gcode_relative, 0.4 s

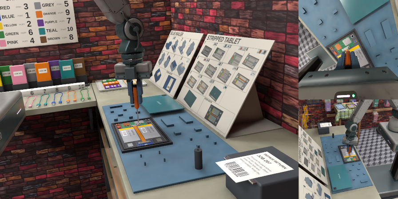R 522 165 97, 0 0 -100, 92 -39 0, 15. Base. Camera 406 -747 359, 17 95 -28, 98 -19 -8

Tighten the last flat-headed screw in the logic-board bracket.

G91 G1 X-2.9 Y0.0 Z0.2 A-0.1 B0.0 C50.6 S0.0
